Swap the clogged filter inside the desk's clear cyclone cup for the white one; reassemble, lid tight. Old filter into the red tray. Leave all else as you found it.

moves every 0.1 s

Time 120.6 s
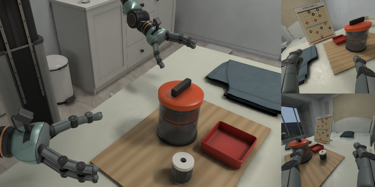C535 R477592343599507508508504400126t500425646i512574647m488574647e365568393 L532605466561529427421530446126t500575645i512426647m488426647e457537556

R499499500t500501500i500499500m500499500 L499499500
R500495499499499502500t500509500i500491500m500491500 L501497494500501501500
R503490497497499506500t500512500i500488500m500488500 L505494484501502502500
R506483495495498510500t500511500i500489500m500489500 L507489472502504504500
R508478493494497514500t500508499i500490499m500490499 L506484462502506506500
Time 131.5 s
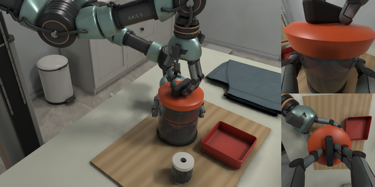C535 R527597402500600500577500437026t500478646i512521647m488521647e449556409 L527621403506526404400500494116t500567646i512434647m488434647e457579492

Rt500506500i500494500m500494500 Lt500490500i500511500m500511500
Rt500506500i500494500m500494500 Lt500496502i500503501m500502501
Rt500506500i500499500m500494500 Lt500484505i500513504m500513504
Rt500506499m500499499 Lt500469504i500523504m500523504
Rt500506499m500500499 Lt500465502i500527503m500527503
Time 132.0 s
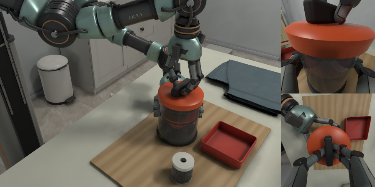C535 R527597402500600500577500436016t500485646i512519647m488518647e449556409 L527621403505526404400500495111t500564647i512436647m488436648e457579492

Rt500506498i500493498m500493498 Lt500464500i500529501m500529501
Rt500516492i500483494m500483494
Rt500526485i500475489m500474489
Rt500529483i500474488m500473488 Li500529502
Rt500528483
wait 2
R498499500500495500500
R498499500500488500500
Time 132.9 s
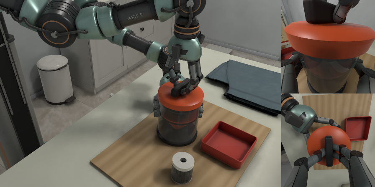C535 R527597401500600500579500439011t500488645i512517646m488516646e449556409 L527622403505526404400500494111t500564646i512437647m488437647e456579492

R498498500500480501500
R498498500500474501500
R498498500500466500500
R498498499500460500500
R498498499500455500500
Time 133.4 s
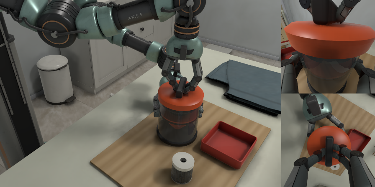C535 R527597401500600500599500488011t500488645i512517646m488515647e449556409 L527622403506526404400500494111t500564646i512437647m488437647e456579492

R499498499500451500500
R499498499500449501500
R499498499500448501500
R499498499500449500500
R499498500500449500500
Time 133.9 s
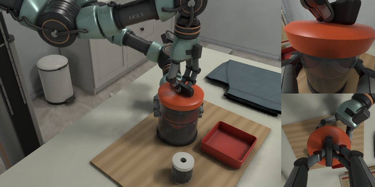C535 R527597401500600500568500573011t500488645i512517646m488515647e449555409 L528622403506526404400500494111t500564646i512437647m488437647e456579492

R499498500500450500500
R499498500500449500500
R499498500500448500500
R499498500500449500500
R499498500500450500500
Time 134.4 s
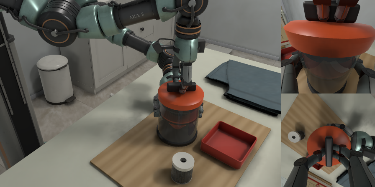C535 R528597401500600500480500598011t500487645i512517646m488515647e450555408 L527622403506526404400500494111t500564646i512437647m488437647e456579492

R499498501499448500500
R499498501499448500500
R499498501500450500500
R499498501500458500500
R499498501500470500500t500522488i500481492m500481492
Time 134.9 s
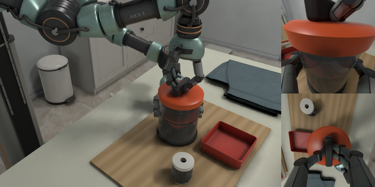C535 R528597401500600500411500545011t500487645i512516646m488515647e450554408 L527622403506526404400500494111t500564646i512437647m488437647e456579492

R499499500500483500500t500508497i500493498m500493498
Rt500499500i500501500m500501500
R498499500t500498500i500502500m500502500
Rt500497500i500503500m500503500
Rt500497500i500504500m500504500
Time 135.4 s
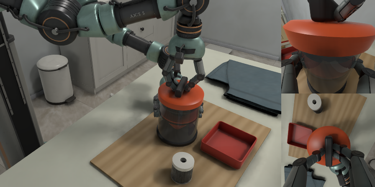C535 R528597401500600500405500531017t500484645i512519647m488518647e450554408 L527621403506526404400500494111t500564646i512437647m488437647e456579492

Rt500490500i500507500m500508500
Rt500491500i500505500m500506500
hold
hold
R499498500t500499500
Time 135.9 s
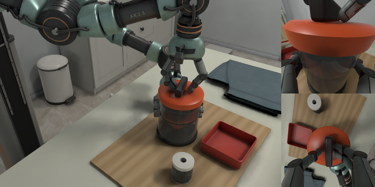C535 R528597401499600500405500531032t500475645i512524647m488524647e450554408 L527622403506526404400500494111t500564646i512437647m488437647e456579492

R499492500t500501500i500501500
R499484500t500501500i500499500m500499500
R499480501
R498480501500501499500
R498487500500511499500
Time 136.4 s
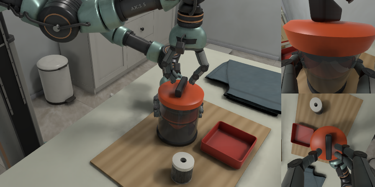C535 R528589401500600500405500532031t500475645i512524647m488523647e451552409 L527622403506526404400500494111t500564646i512437647m488437647e456579492

R498495500500524500500
R499498499500537500500
R498499499500547500500
R498499499500550500500
R497499500500552500500
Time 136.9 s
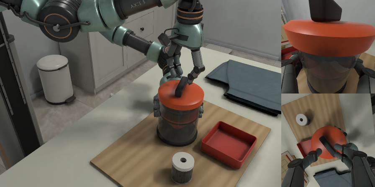C535 R528588401500600500449500586031t500476645i512524647m488523647e451552408 L527621403506526404400500494111t500564646i512437647m488437647e456579492

R498499500500552500500
R498500500500551500500
R498499500500551500500
R497499500500551500500
R497499501500552500500
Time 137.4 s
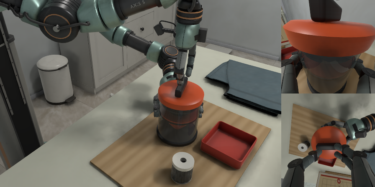C535 R527588401500600500542500591031t500476645i512524647m488523647e451552408 L527622403506526404400500494111t500564646i512437647m488437647e456579492

R498499501500552500500
R498499501500552500500
R498499501500552500500
R498499502500552500500
R498499502500550500500
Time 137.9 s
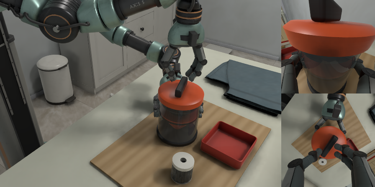C535 R527588401500600500599500516031t500476645i512524647m488523647e451553409 L527622403506526404400500494111t500564646i512437647m488437647e456579492

R499499501500542500500
R499500500500531500500
R498506500500517500500
R498512500
R499515500
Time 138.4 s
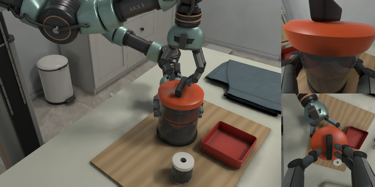C535 R527591401499600500595501469031t500476645i512524647m488523647e450554409 L527621403506526404400500494111t500564646i512437647m488437647e457579492

R499514500
R498511500
R498507500
hold
hold
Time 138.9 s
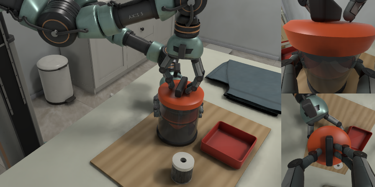C535 R527597401499600500595501469031t500476645i512524647m488523647e449555409 L527622403506526404400500494111t500564646i512437647m488437647e456579492

R499499501t500504500i500496500m500496500
Rt500505500i500495500m500495500
Rt500505500i500495500m500495500
Rt500505500i500495500m500495500
Rt500505500i500495500m500495500
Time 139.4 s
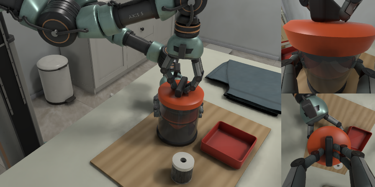C535 R527597401500600500595500469019t500482645i512519647m488518647e449555409 L527622403506526404400500494111t500564646i512437647m488437647e457579492

Rt500505500i500499500m500498500
Rt500505500m500500499
Rt500505500
Rt500510496i500489497m500489497
Rt500520489i500480492m500480492
R499499500500498499500t500528482i500473487m500473488
R498499500500489500500i500474488
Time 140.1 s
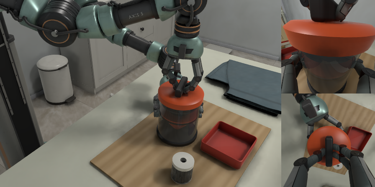C535 R527597401500600500595500470012t500487645i512517646m488516646e449556409 L527622403505526404400500494111t500564646i512437647m488437647e456579492

R498498500500477500500m500475489
R498498499500464500500t500527484
R498498499500455500500
R498498499500452500500
R499498499500452500500
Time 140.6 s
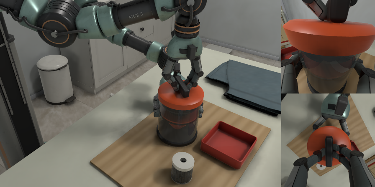C535 R527597401500600500593500537011t500488645i512517646m488516646e449556409 L527622403506526404400500494111t500564646i512437647m488437647e456579492

R499498499500451500500
R499498499500450500500
R499498500500450500500
R499498500500451500500
R500498500500450500500
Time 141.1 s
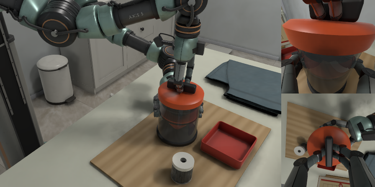C535 R527596401500600500526500597011t500488645i512517646m488516646e450555408 L527622403506526404400500494111t500564646i512437647m488437647e456579492

R500498500500451500500
R499498501500452499500
R499498501500451499500
R500498501499451500500
R500498501499451500500
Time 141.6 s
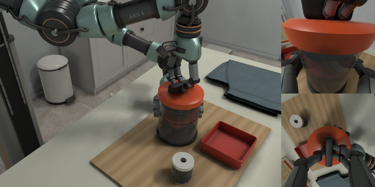C535 R528596401500600500440500580011t500488645i512517646m488515646e450554408 L527622403506526404400500494111t500564646i512437647m488437647e456579492

R499498501500459500500
R499498501500469500500
R499496501500483500500
R498494501
R498495500500499500500
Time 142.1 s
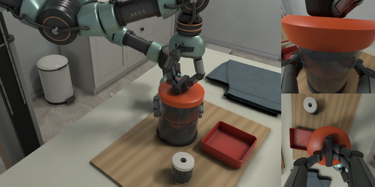C535 R528595401500600500410500544011t500488645i512517646m488516646e450554408 L528622403506526404400500494111t500564646i512437647m488437647e456579492

hold
hold
R498494500501503497500
R496489499502506495500
R492488494503509493500
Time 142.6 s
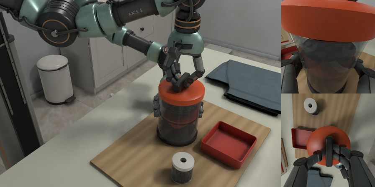C535 R528593401503600501412502547011t500488645i512517646m488516646e449556409 L528621403506526404400500494111t500564646i512437647m488437647e456579492

R489490488503512492500 Lt500473502i500522502m500522502
R485493483504513491500 Lt500491501i500507501m500507501
R482496479504513490500 Lt500501500i500499500m500499500
R480498475504514489500 Lt500502500i500498500m500498500
R479499474504514490500 Lt500503500i500497500m500497500
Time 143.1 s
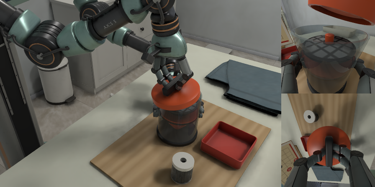C535 R520590391522597506427513568011t500488645i512517646m488516646e439570405 L528622403506526404400500494116t500567646i512434647m488435647e457579492

R479500475505514492500 Lt500503501i500496501m500496501
R480501476505514494500 L498498502t500508500i500493500m500493500
R481502478505514495500 L499495511m500494500
R480504482505515496500 L498493523
R479506489505515498500 L497489535500499501500i500499500
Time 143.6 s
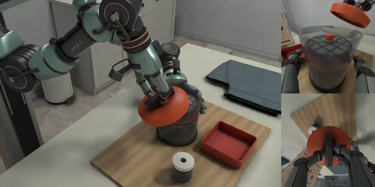C535 R510591378536593506450513586011t500488645i512517646m488516646e426581394 L527620407506526404400500494126t500575646i512427647m488426647e454582495

R479509494504516500500 L497487542501498503500t500495500i500504500m500504500
R480512499504516501500 L499486535503496507500t500487500i500512500m500512500
R480515503504516503500 L502487524506494511500i500512500
R480516507504516504500 L504488514508492513500t500491499i500511499m500510499
R481517509504516504500 L504489509509492513500t500493499i500511499m500510499
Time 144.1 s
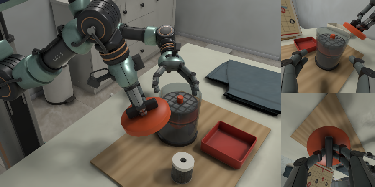C535 R499598377534594503478505598011t500488645i512517646m488516646e416587395 L528614423510536407402486484106t500563646i512440647m488439647e447588504

R482518509504516505500 L503490507509492514500t500494500i500511500m500511500
R483519509504516505500 L504489506508492514500t500494500i500512500m500512500
R487519508503515506500 L504490506508492513500t500493500i500513500m500512500
R491519507502515507500 L504490505509492513500t500492500i500512500m500512500
R495520505502515507500 L503491504509492514500t500492500i500512500m500512500
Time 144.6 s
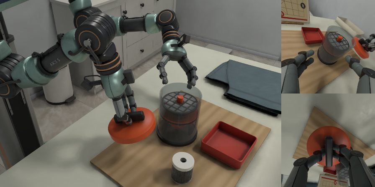C535 R492609381525597500508498600011t500488645i512517646m488516646e410591403 L530610427512553416412466466078t500552646i512458646m488456647e448587502

R498520503502514508500 L504491504508492513500t500492500i500512500m500512500
R500520501502514509500 L504491505508492513500t500491500i500510500m500511500
R501520501502514508500 L504490505508492513500t500491500i500505500m500505500
R502520501502513508500 L504490505509492514500t500490500i500503500m500504500
R502518500501512508500 L503490505509492514500t500488500
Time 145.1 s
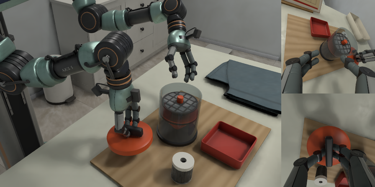C535 R492621382509600499534498594011t500488645i512517646m488516646e414589405 L533605430508568427430452447053t500539646i512470647m488469647e454582498

R502515500501510507500 L504490505509492513500t500497499i500504499m500504499
R500512501501507505500 L504491505509493513500t500488497i500512497m500512497
R500510500500505503500 L504490505508492514500t500496500i500502500m500502500
R500510500500503501500 L504490505508492514500t500486498i500507499m500508499
R500508501 L504491505509492513500t500502502i500494502m500495502
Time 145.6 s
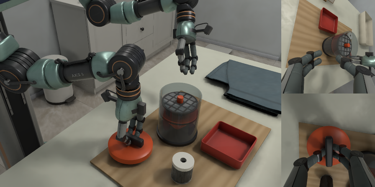C535 R493629382500600500546500589011t500488645i512517646m488516646e417587404 L535601433499580440453446430034t500527645i512476645m488476646e463575494

R498508500t500521488i500481492m500481492 L504491505509492513500t500504501m500495501
R499504500500500500500t500508497i500493498m500493498 L503491505508493512500t500506501i500494501
R499501500t500499500i500501500m500501500 L503492505507494510500
Rt500498500i500502500m500502500 L502495503504496506500
Rt500498500i500503500m500503500
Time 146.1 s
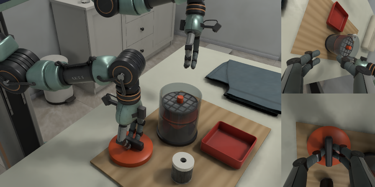C535 R493631382500600500547500589016t500485645i512518647m488517647e417587404 L537598435489586450473449419042t500530645i512471647m488471647e471566492

Rt500497500i500504500m500504500
Rt500492500i500507500m500506500
Ri500505500m500504500
hold
R499497501 L499498500500500501500
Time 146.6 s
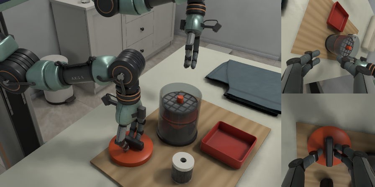C535 R492631382500600500546500589029t500477645i512524647m488523647e417588404 L537598435489586450473449419042t500530645i512471647m488471647e471566492

R499488501500500498500 L499497501502499503500
R500477501500501496500i500499500 L500496502503498504500
R501468502501504494500i500498500
R504463503502508491500
R507464505503511490500i500499500
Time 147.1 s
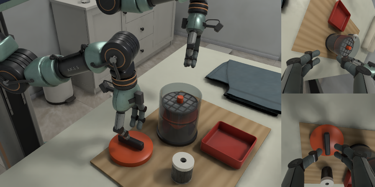C535 R494618383510600501552494585029t500476645i512523647m488523647e416588404 L538597435486587452476450417042t500530645i512471647m488471647e473563492

R509469506504513490500 L499499501
R513471506504514491500
R517471507504516493500
R523473508504516496500
R529476508504517500500
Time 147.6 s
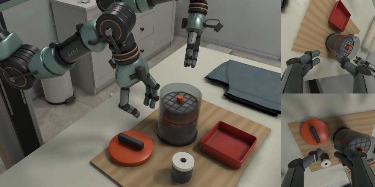C535 R503603387524597503571480567029t500476645i512523647m488523647e422585406 L538597435486587452476450417042t500530645i512471647m488471647e473563492

R534479508504517503500
R536483509504516506500
R533488512502515508500
R529492517501514509500
R522497521500512509500
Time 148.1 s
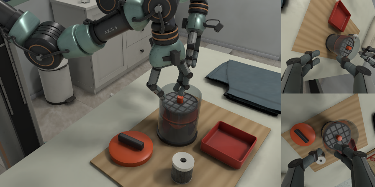C535 R521596393513599502590488542029t500476645i512523647m488523647e441568407 L538597435486587452476450417042t500530645i512471647m488471647e473563492

R517500522499511510500
R511502518499508508500
R507502512499505505500
R502501506
R499499502500501500500
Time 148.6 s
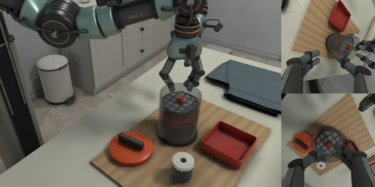C535 R527597401500600500595500530029t500476645i512523647m488523647e449556409 L538597436486586452476450417042t500530645i512471647m488471647e473563492

hold
hold
R499506500
R499513500
R498515499
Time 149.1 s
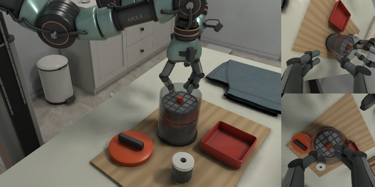C535 R527599401500600500596500529029t500476645i512523647m488523647e449557409 L538597436486586452476450417042t500530645i512471647m488471647e473563492

R498514499
R498514500
R498512500
R499507500
hold
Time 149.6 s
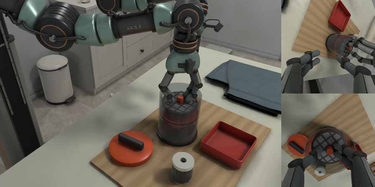C535 R527607401500600500596500530029t500476645i512523647m488523647e448558409 L538597435486586452476450417042t500530645i512471647m488471647e473563492

hold
Rt500503500i500496500m500496500
Rt500510500i500489500m500489500
Rt500507498i500494498m500494498
Rt500501500i500498500m500498500
Rt500502500i500498500m500498500
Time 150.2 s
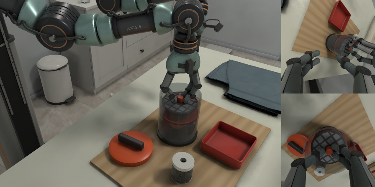C535 R527606401500600500596500530016t500483644i512516646m488516646e448558409 L538597435486586452476450417042t500530645i512471647m488471647e473563492

Rt500511497i500491498m500491498
Rt500501501i500498501m500498501
Rt500502500i500498500m500498500
Rt500512494i500490496m500490496
Rt500523487i500481491m500482491
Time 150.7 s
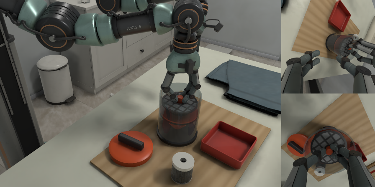C535 R527606401500600500596500530007t500488644i512512646m488511646e448558409 L538597435486586452476450417042t500530645i512471647m488471647e473563492

hold
Rt500521489i500482491m500483492
Rt500522488i500480491m500482492
Rt500523487i500479490m500481491
hold
R498498500
R498493500
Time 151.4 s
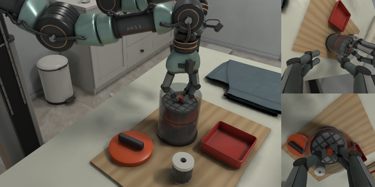C535 R527606401500600500596500530005t500489643i512512645m488510645e448558409 L538597435486586452476450417042t500530645i512471647m488471647e473563492

R498488500501501500500
R498483500501503499500
R497480499502507497500
R496475498503511495500
R493473492503514494500
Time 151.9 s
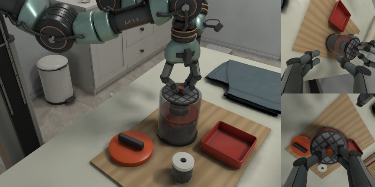C535 R526597400505600503598495519005t500489643i512512645m488510645e447560409 L538597435486586452476450417042t500530645i512471647m488471647e473563492

R485481476502515491500
R478493460502514489500
R475499453502513490500
R474500450502514491500
R474501451503514493500
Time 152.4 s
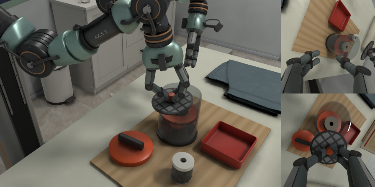C535 R517592380523597503597477492005t500489643i512512645m488510645e435573397 L538597435486586452476450417042t500530645i512471647m488471647e473563492

R476503453503514495500t500522488
R478510458503516498500
R480519464502517501500
R485526472502517505500
R488531480502517508500
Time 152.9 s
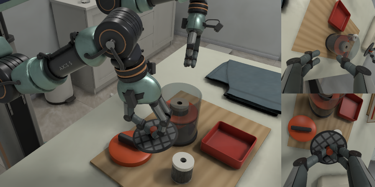C535 R506601358525597501590477462005t500489643i512512645m488510645e423579380 L538597435486587452476450417042t500530645i512471647m488471647e473563492

R491533485501516509500
R492535487501516509500m500482492
R495537491502516510500
R498539495502514510500
R501535499501511508500
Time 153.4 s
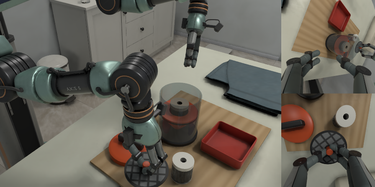C535 R503621351507600499577494437005t500489643i512512645m488510645e425577380 L538597435486587452476450417042t500530645i512471647m488471647e473563492

R502528501501509506500
R500518501501506504500t500521489i500480491m500483492
R499512501
R499509501
R499507501t500516492i500485493m500487494
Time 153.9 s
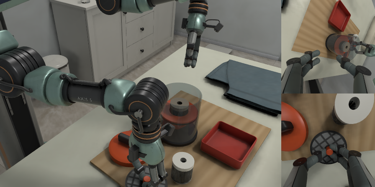C535 R503632351500600500571500430005t500489643i512512645m488510645e429574381 L538597435486587452476450417042t500530645i512471647m488471647e473563492

R499504501t500506498i500495498m500496498
Rt500499500i500501500m500501500
Rt500498500i500502500m500502500
Rt500497500i500503500m500503500
hold
